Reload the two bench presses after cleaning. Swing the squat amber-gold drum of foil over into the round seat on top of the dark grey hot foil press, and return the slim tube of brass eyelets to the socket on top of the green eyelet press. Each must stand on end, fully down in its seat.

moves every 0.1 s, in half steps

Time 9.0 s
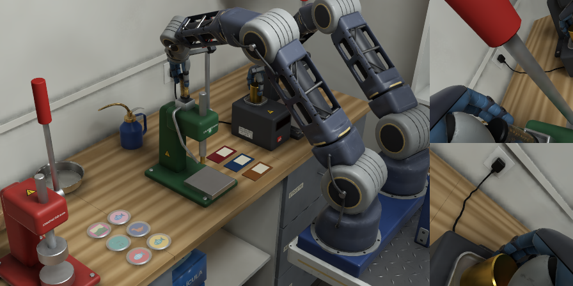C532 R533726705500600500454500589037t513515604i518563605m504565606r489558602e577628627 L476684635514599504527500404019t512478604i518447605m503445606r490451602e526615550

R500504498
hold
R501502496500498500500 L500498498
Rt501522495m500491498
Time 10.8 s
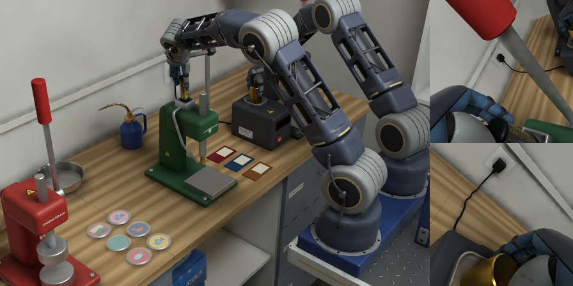C532 R533727705500600500454500589040t513513604i518565605m503566606r489558602e577629627 L476686635514599504527500404019t513478604i518447605m503445606r490451602e526616550

R500494498t500489500i500511500m500511500r500518500 L502508498
R500490498t500485500i500515500m500513500r500517500 L502510498
R500486498t500489500i500511500r500514500 L502510498
R502486498t500495500r500507499 L502508498
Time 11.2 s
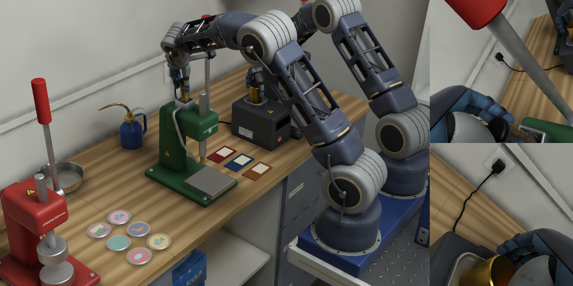C532 R533725705500600500454500589067t513499605i518579606m503579606r489576603e577628626 L476688636514599504527500404019t513477604i518447605m503445606r490451602e525616550

R502486498 L500506498
R500486498t500501500i499500500 L500508498
R500486498r500501500 L502508498
R500486498 L502508498
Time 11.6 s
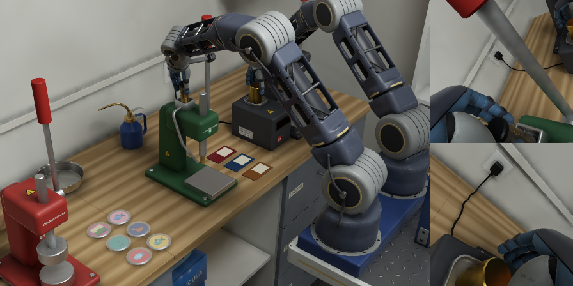C532 R532723705500600500454500589068t513499605i518580606m503580606r489580602e577627625 L476690636514599504527500404019t513477604i518447605m503445606r490451602e524617550

R502490498 L502506498
hold
Lt500488497i499507498m501507497
R500498498 Lt500486496i499508497
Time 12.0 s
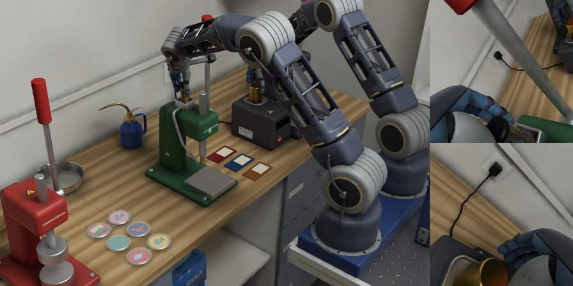C532 R533722705500600500454500589068t513499605i517580606m503580606r489580602e578626625 L476691636514599504527500404019t514478604i518447605m503445605r490451602e524617551

Lt500484495i499509497m500508497
Lt500483495
R502494498 Lt500487497i499506498m500505498
R503480496 L501500496t500496499i500502499m501502499
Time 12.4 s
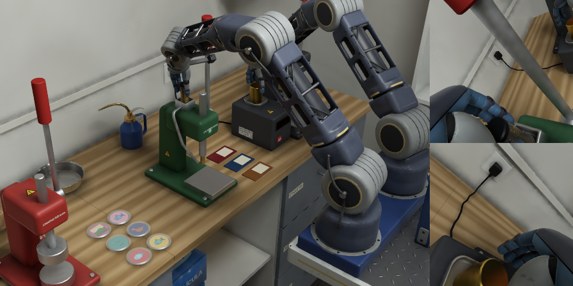C532 R533722705500600500454500589068t513499605i517580606m503580606r489580602e578626625 L476691636514599504527500404019t513478604i518447605m503445605r490451602e524617551

R506462491 L501498496t500501500i500499500m501499500r500499500
R510452480 L501496496t500503500i500497500m501497500r500496500
R519450465 L500488498t500505500i500493500m500494500r500493500
R529456445 L498472498t500516500i500481500m500487500r500479500
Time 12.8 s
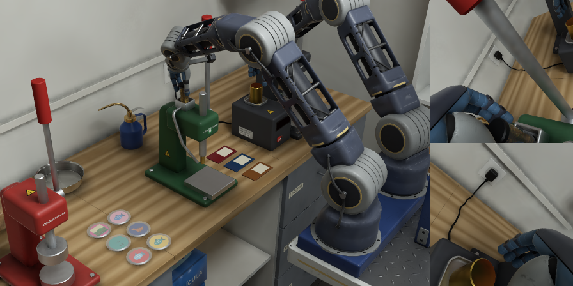C532 R535713700500600500454500589068t513499605i517580606m503580606r489580602e581619619 L476690635514599504527500404026t513481604i518444605m504442605r490448602e524617550

R538466432 L499456494t500513500i500484500m500486500r500481500
R539476428 L499442485i500490500
R536482434 L502436472t499502500m500496500r500495499
R529486445 L509444443
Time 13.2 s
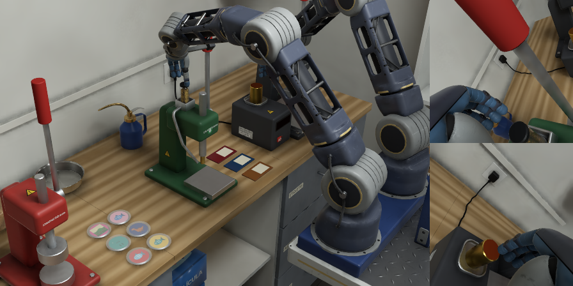C532 R542707686500600501454499589068t513499605i517580606m503580606r489580602e587609608 L475679632514599504527500404053t513493604i518428605m504428605r489429602e528613547

R523488458 L518458420
R513492476 L519470414
L518480420
L517484434
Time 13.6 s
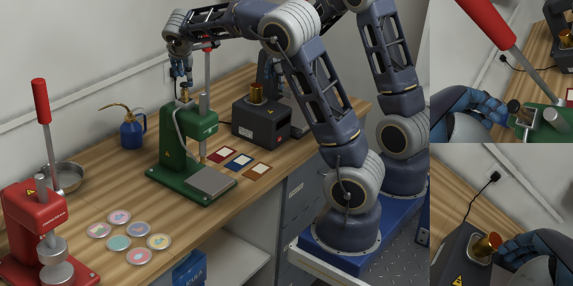C532 R545705680500600500454500589068t513499605i517580606m503580606r489580602e589606604 L479672615513599504527500404053t512493605i518428605m504428605r489428602e536605535

L514486450
L508492471
hold
hold
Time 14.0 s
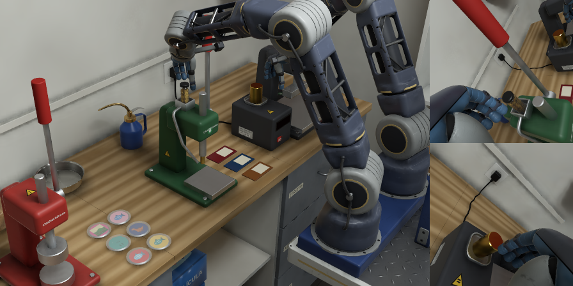C532 R545706680500600500454500589068t513499605i517580606m503580606r489580602e589606604 L481670608514599504527500404053t512493605i518428605m504428605r489428602e539602532

hold
hold
hold
L500498498
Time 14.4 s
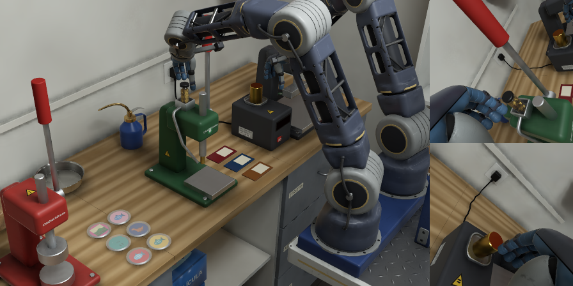C532 R545706680500600500454500589068t513499605i517580606m503580606r489580602e589606604 L481670608514599504527500404053t512493605i518428605m504428605r489428602e539602532

hold
hold
hold
hold
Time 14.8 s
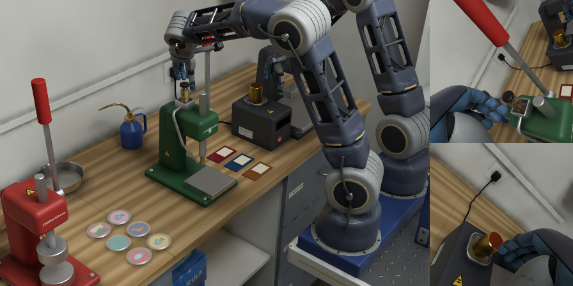C532 R545706680500600500454500589068t513499605i517580606m503580606r489580602e589606604 L480670608514599504527500404053t512493605i518428605m504428605r489428602e539602532

done
